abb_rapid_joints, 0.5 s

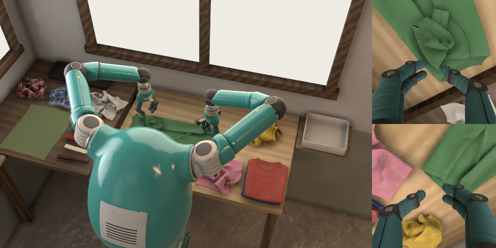R joints 110 66 -96 121 92 -70 27, 417 -160 859, 0 0 -100, 64 77 0, 30, tips 0 -24 146, 12 23 147, -12 23 147. L joints 102 63 -89 105 92 -73 27, 484 181 838, 0 0 -100, -80 60 0, 26, tips 0 22 146, 12 -21 147, -12 -21 147. Torso joints 430. Base. Camera -854 -470 2407, 63 21 -75, 30 -95 -2
T_ROB_R: MoveAbsJ [110.3,66.1,-95.8,120.8,91.6,-69.5,26.7], vmax, fine, tool0;
T_ROB_R: g_MoveTo 30.0;
T_ROB_R: Set_thumb [0.0,-24.1,145.6];
T_ROB_R: Set_index [11.5,23.0,146.6];
T_ROB_R: Set_middle [-11.5,23.0,146.6];
T_ROB_L: MoveAbsJ [102.4,63.3,-89.3,105.2,91.5,-72.6,27.0], vmax, fine, tool0;
T_ROB_L: g_MoveTo 25.7;
T_ROB_L: Set_thumb [0.0,22.0,145.5];
T_ROB_L: Set_index [11.5,-20.8,146.5];
T_ROB_L: Set_middle [-11.5,-20.9,146.9];
Set_torso [429.8];
Set_base [0.0,0.0,0.0];

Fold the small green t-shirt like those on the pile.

T_ROB_R: Set_thumb [0.0,-24.2,145.6];
T_ROB_R: Set_index [11.5,23.1,146.6];
T_ROB_R: Set_middle [-11.5,23.2,146.5];
T_ROB_L: MoveAbsJ [102.2,61.3,-90.2,103.7,91.0,-71.7,48.8], vmax, fine, tool0;
T_ROB_L: g_MoveTo 26.5;
T_ROB_L: Set_thumb [0.0,22.2,145.5];
T_ROB_L: Set_index [11.5,-21.3,146.5];
T_ROB_L: Set_middle [-11.5,-21.4,146.9];
Set_base [-0.2,0.0,0.0];
